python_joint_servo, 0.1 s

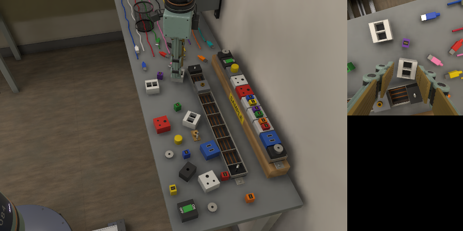R joints -24 41 98 0 42 48, 757 329 62, -1 -1 -100, 39 92 -1, 53. Torso joints 27. Base. Camera 532 -459 817, 16 60 -78, 97 -25 1
arm.servo_j([-0.427, 0.708, 1.711, -0.006, 0.732, 0.830])
arm.gripper.move(0.053)
torso.move(0.027)
base.move(0.000, 0.000, 0.000)

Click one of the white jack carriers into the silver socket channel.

arm.servo_j([-0.428, 0.708, 1.710, -0.001, 0.721, 0.827])
